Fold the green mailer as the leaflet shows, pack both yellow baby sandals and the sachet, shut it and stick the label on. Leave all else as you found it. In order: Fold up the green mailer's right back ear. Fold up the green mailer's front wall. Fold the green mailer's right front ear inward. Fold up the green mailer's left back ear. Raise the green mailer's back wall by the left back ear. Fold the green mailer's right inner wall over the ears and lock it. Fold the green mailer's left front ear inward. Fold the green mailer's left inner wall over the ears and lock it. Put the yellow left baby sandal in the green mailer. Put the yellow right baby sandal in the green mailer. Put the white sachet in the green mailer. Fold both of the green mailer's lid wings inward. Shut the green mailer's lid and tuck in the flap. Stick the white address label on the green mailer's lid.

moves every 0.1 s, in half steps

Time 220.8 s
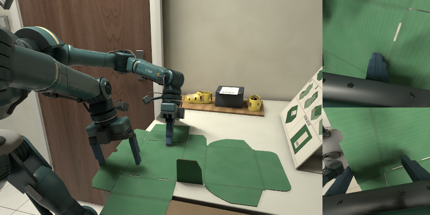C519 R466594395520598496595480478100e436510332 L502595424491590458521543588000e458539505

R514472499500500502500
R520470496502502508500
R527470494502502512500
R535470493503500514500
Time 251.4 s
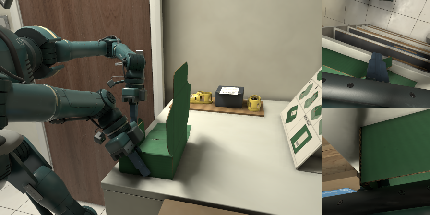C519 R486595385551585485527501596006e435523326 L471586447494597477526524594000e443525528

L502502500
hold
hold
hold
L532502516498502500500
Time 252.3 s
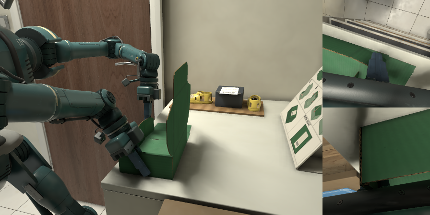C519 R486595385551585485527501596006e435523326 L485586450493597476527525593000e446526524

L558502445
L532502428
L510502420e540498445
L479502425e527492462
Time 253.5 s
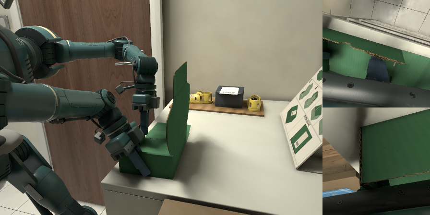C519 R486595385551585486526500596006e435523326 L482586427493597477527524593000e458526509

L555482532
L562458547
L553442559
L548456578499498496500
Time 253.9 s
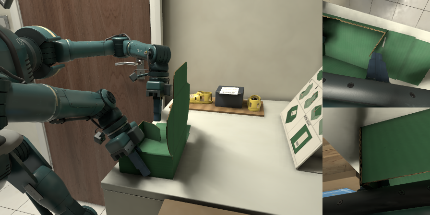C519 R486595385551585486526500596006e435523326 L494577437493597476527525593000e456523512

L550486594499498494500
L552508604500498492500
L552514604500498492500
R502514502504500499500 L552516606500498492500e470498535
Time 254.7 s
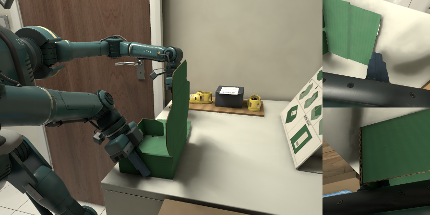C519 R486595385552585490527495596006e433524324 L512585473503597475527523594000e446525525

R502502502508500498500 L503574504
R502502502506500499500 L499550496
L500520498
hold
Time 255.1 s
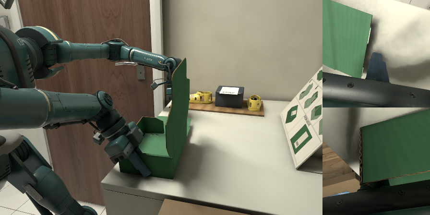C519 R486595385553585493526491596006e433524322 L512593472504597475527523594000e446528524

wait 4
L498498500
hold
hold
hold
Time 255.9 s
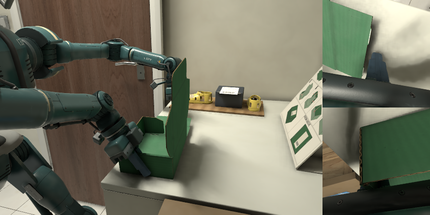C519 R486595385553585493526491596006e433524322 L511593472504597475527523594000e446528525

L498502482
L496502468500500500510
L496490472496500499500
L497474486489500498536
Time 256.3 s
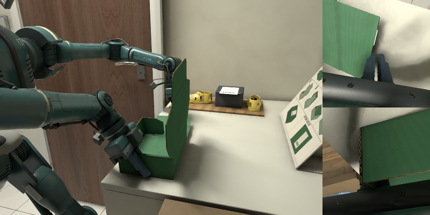C519 R486595384552585492527492596006e432524322 L511592469505597474526524594012e446528524

R501502506498500500500 L493460477472498493500
R502504508496500501500 L491456465457494490533
R502506508496500501500 L487456458449490490500
R501506506496500501500 L485458446449490492525
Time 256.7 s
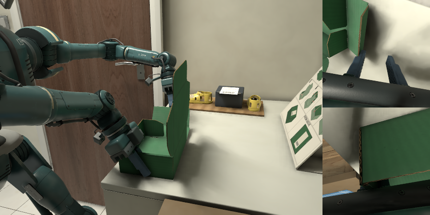C519 R486595385551585489526496596006e433524324 L509583462512584447524549584049e440528530

R501508504494500501500 L482464432452490495500
R501508504494500501500 L481474428457490498512
L481486428463490499500
L482496430469490498496e498508500
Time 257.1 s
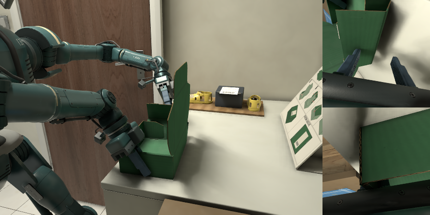C519 R486595385551585486526500597006e435523326 L505577447518565426519571568065e436531533

L482504432477492498500
L483506438487494496493
L485510446501498496500
L489512455511500496500
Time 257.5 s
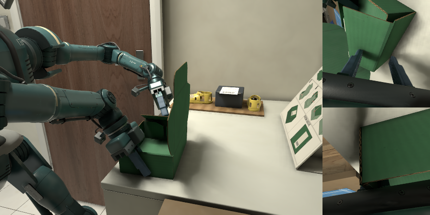C519 R486595385551585486526500597006e434523326 L501579435522560423519575564057e437532531

L495508475
L498504492506500499500
hold
hold
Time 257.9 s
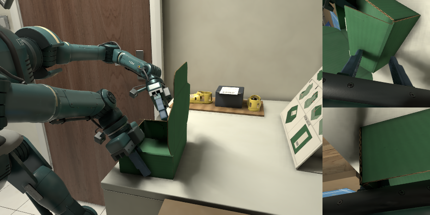C519 R486595385551585486526500597006e434523326 L500579433523563426519572567057e439531530

L496504493504500499497
L493506485510498498495
L491508487524500495500
L496510493535500491495
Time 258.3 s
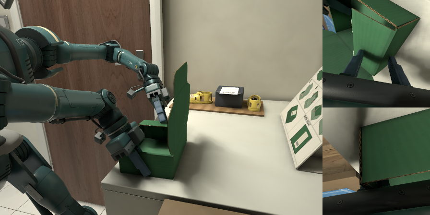C519 R486595385551585486526500597006e435523326 L499580431525570433521563575048e441530528

L500512498539500490500e530478476
L502510498539500490495e531478473
L502510500538500488500e533480469
L502508498540498486497
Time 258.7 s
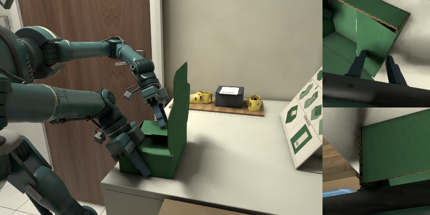C519 R486595385551585486526500597006e434523326 L499582431532583455525538589040e447526523

L502510500540498484500
L502510498539498482497
L502518500539498480500
L502528500537498480497
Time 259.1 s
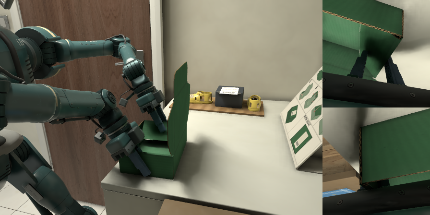C519 R486595385551585486526500597006e434523326 L499585431545587480526508596034e454524515

L500534502524500485496
L501536504508500490495
L501532506499500496500
L501528506498500500495
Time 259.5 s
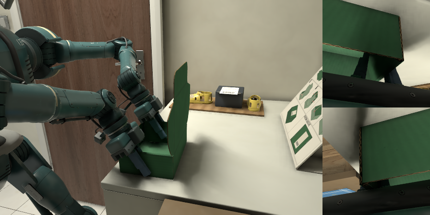C519 R486595385551585486526500596006e434523326 L499590432551585486527500596026e457526511

L504514509
L504508509500500500495
L504502509
R500510502 L504500511500500500495
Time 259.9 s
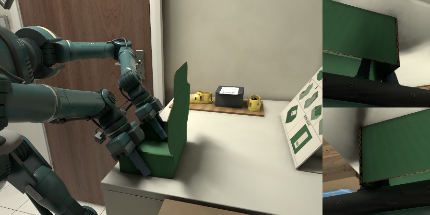C519 R486595385551585486526500597006e435523326 L500591433551585485527501596020e456527512

hold
L504500507502498500495
hold
L503502504504500499495
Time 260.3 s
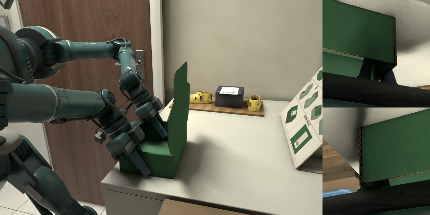C519 R487595385551585487526500597006e435523326 L500591434551585485527502596015e455526513

L503510504
L502518502502500500496
L503524504
L502532502502500502496
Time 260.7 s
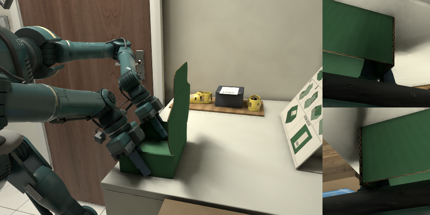C519 R487595385551585486526500597006e435523326 L500591434552584484527501596012e455527514

L502540502
L502546500
L500536500503500504497
L500530500
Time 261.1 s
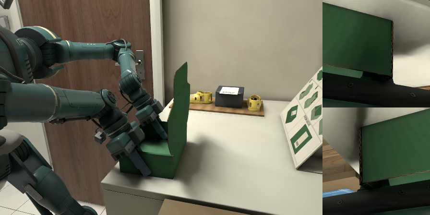C519 R486595385551585486526500596006e435523326 L500594434552584485527500596007e455528513

hold
hold
L500534498500500502497
L500538498
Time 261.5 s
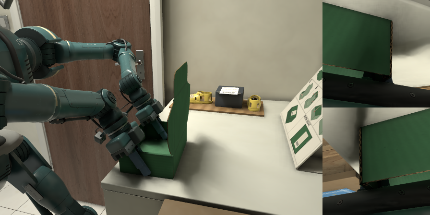C519 R486595385551585486526500596006e435524326 L500594434552584485527500596006e455528513

hold
L499540496
hold
L499540496500500502505
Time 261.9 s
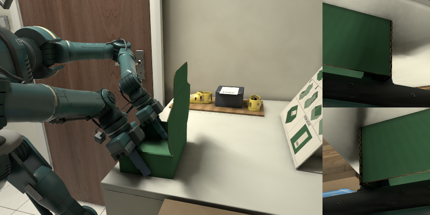C519 R486595385551585486526500596006e435524326 L500594434552584486527500596006e455528513

hold
L499538496
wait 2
R504504499500500500500 L504504499
hold
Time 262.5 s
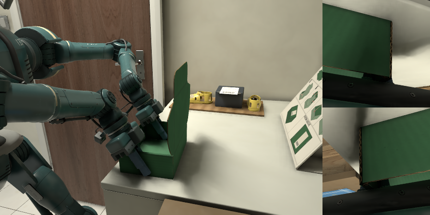C519 R486595385550585486526500596006e435523326 L500594434552584486527500596006e455528513

hold
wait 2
R500500500 L500500500500500500500
hold
hold
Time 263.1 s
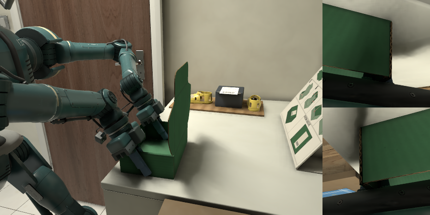C519 R487595385550585486526500596006e435523326 L501594434551585485527500596006e455528513

hold
R502500500500500500518 L502500500500500500518
hold
L500502500
hold
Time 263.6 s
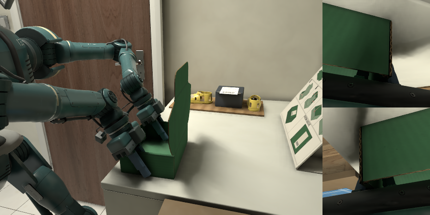C519 R487594385550585486526500596023e435523326 L501594434551585485527500596024e455528513

R500498500 L500500500
R496468503 L496480499
R493432504500500498500 L492454500500498500500
R492404502 L490426502
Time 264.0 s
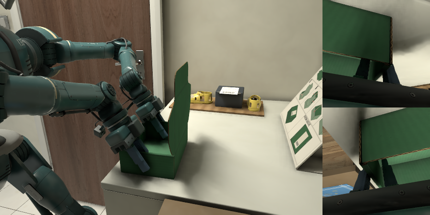C519 R486588385551585486526500596024e434519325 L500589434551585486527500596024e455526514

R491402498502504502516 L493414506496494503500
R492410489509516504500 L496426519489474506500
R487422478516528509500 L495450538480450510500
R485430466521538512500 L495472554471430516500
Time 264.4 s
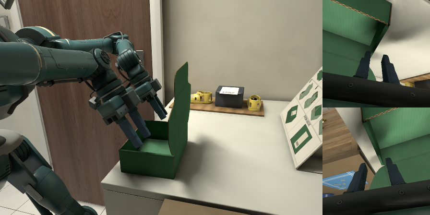C519 R484569383547587486536495593040e431510321 L499575439550586488509508599024e452521518

R482436463524544516500 L494482562465420517500
R482436461526550517500 L493486567463414518500
R484438460526550517500 L493488567463414520500e464496534
R491442457524552516500 L493488565465414519500
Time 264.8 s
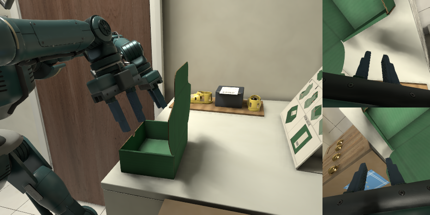C519 R480555375533594489566486574040e427506315 L498571452543590494450529582024e445521525

R499446453522556516500 L493488565467412517500
R512452449520564516500 L493488565468412515500
R525458442520570516500 L493488565470412514500
R536462438518578517500 L493490565472410514500
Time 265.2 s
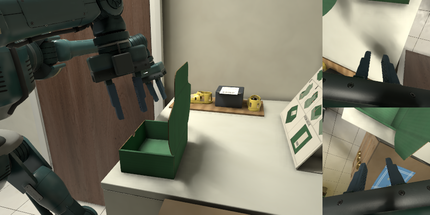C519 R482545365517598493593486535040e424504313 L496568465535594497410534528024e438521531

R542466436516580517500 L495490564474410513500
R547468438516580519500 L495490564476410511500
R545470440516578517500 L493490565478408511500
R531480459508552511500 L491490565480406512500
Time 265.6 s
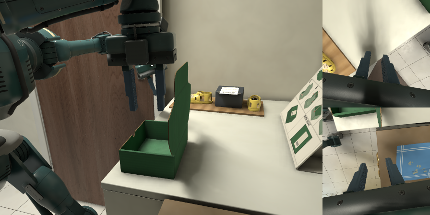C519 R491538352501600499597498477040e427502318 L495566479527596500411525462024e432522536

R513492483503520504500 L493490565480408512500e474492511
L493490565482408512500
L493490565484406511500
L490492563484406513500
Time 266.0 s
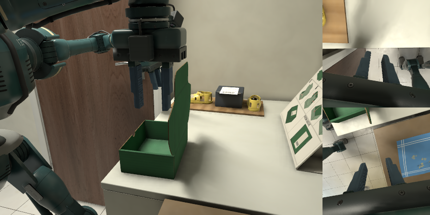C519 R493536349500600501595500468040e427501319 L494564492517599502454510412024e427521539

R500502500 L491490559484412511500
L494494540489440508500
hold
L500500502
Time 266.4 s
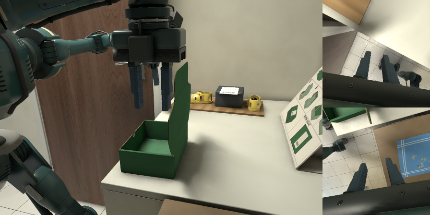C519 R493537349500600500595500469040e427501319 L492563501510599500495500400024e424521540

hold
hold
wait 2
R500500498
hold
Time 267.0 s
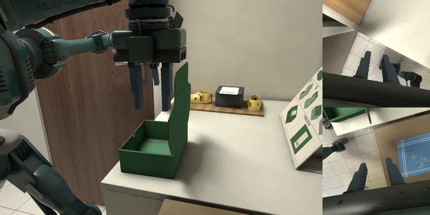C519 R493537349500600500595500469040e427501319 L493563501510599500494501400024e424521540

hold
hold
B502501496
B508505484
B517512467
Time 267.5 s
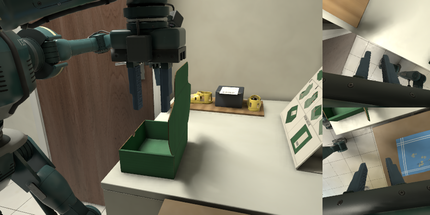C519 R493536346500600500594500466040e427501318 L497562498511599500492501400024e427521539

B526518450
B532521438
B534522434
B533521436
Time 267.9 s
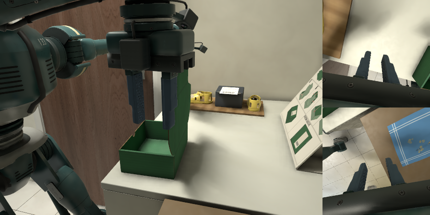C519 R494537330500600500587500450040e424501314 L524563478510599498474501403024e460521532

B529519444
B522514457
B511508476
hold
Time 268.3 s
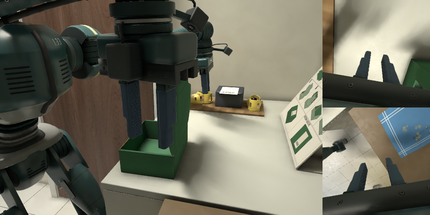C519 R493537320500600501581500441040e421501311 L539563464509600497464501407024e485521523

hold
hold
hold
hold
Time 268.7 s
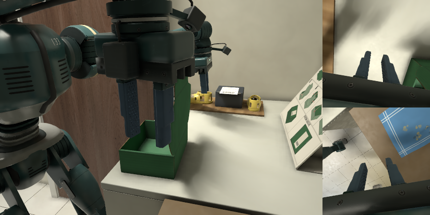C519 R492537320500600500581500441040e420501311 L538563464510599497464501407024e485521523

L500500500
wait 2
L515506542506464489500
L527510582510428480500
L531512604511412475500
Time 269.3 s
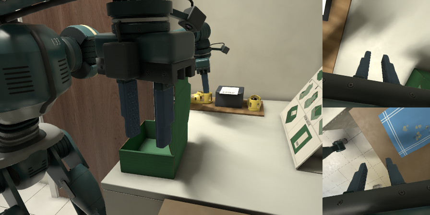C519 R492537320500600500581500441040e420501311 L541564473517599504489506401024e482521526

L533510604513412475500
L531512604513410473500
L530512606513408473500
L527510605513410475500
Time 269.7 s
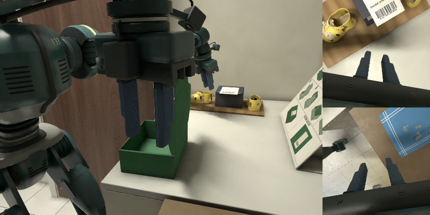C519 R492537320500600500581500441040e420501311 L548566494525593526552510415024e477522529

L527510603513410475500
L525510603515410474500
L521510596513416475500
L515506562509446484500
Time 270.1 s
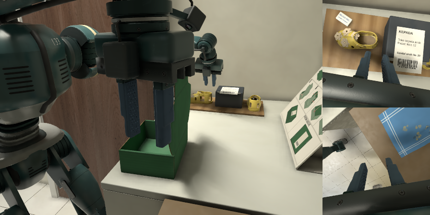C519 R492537320500600500581500441040e420501311 L553568515517586548593502463024e479523527

hold
hold
L500500498
L500504500
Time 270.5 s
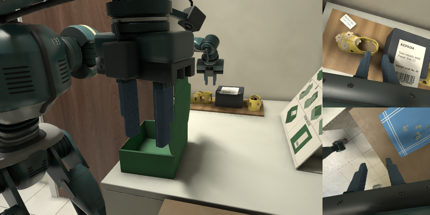C519 R492537320500600500581500441040e420501311 L554569518515585551596500472024e480523527

L502524510500502500500
L504544520500504498500
L505548525
L507540523500502500500
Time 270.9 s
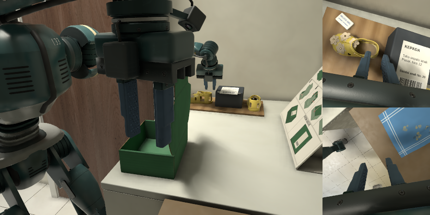C519 R492537320500600500581500441040e420501311 L555576521516585551595500470024e479523528

L506534519
L506534517
L506532519
L506528517
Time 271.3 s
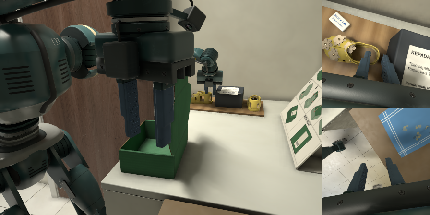C519 R492537320500600500581500441040e420501311 L556583525516585551595500470024e479524528

L504518511
hold
hold
L500500498500500500494
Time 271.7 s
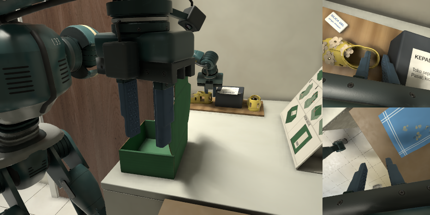C519 R492537320500600500581500441040e420501311 L557585527516585551595500470024e479524527

hold
L500500500500500500494
L500500500500500500494
hold
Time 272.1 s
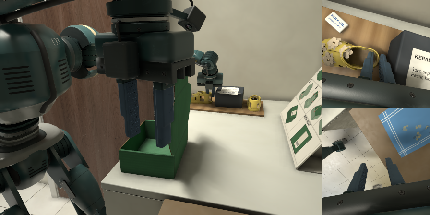C519 R492537320500600500581500441040e420501311 L557585527516585551595500470013e479524527

L500500500500500500495
hold
hold
hold
L498500502500500500497
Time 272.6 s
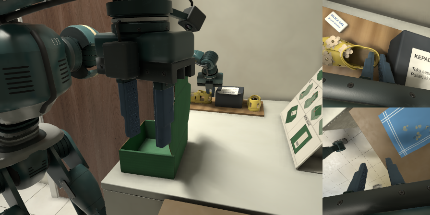C519 R492537320500600500581500441040e420501311 L557585527516585550595500470011e479524527

L498500502500500500497
L498500500500500500497
L500500500500500500497
L500500500500500500497
L500500500500500500497
L500500500500500500497
L500500500500500502497
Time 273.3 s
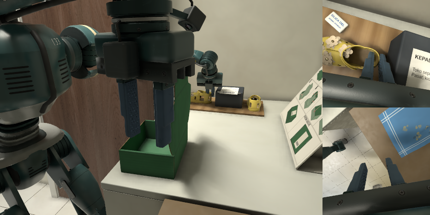C519 R492537320500600500581500441040e420501311 L556585527517585550595499470011e479524528

L500500500500500502497
L500500500500500500497
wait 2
L500500500500500500497
L500500500500500500497
L500500500500500500497
L500500500500500500497
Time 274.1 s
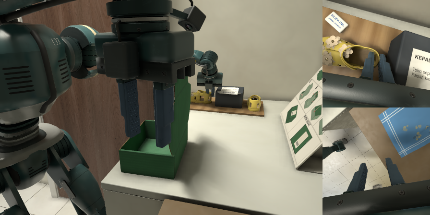C519 R492537320500600500581500441040e420501311 L556585527517585550595499470011e479524528

L500500500500500500497
L500500500500500500497
L500500500500500500497
L500500500500500500497
L500500500500500500497
L500500500500500502497
L500500500500500502497
L500500500500500500497
hold
